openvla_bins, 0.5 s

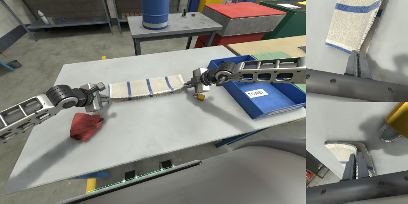R 190 -93 580, -43 11 90, 8 99 -8, 5. L -237 -17 524, 21 -1 98, 27 96 -5, 5. Base. Head -14 54. Camera 452, 0 -59 -81

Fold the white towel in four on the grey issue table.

129 131 124 130 128 128 65 129 131 123 130 128 128 64 128 128 128 128 128
